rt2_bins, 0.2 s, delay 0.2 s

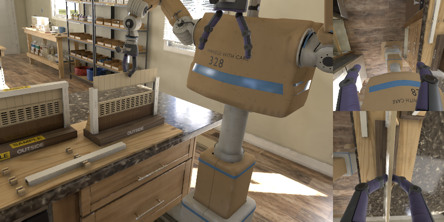R 136 -520 307, 1 -6 -100, 1 -100 6, 1, tips 0 -7 144, 0 11 145. L 277 64 524, 0 0 -100, 0 -100 0, 126, tips 0 75 146, 0 -74 147. Base. Camera 912 450 614, -69 -63 -37, -69 72 8

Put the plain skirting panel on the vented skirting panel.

0 127 128 125 128 128 128 255 128 128 128 128 128 128 127 128 128 128 128 128 0 128 128 128 128 128 128 128 128 128
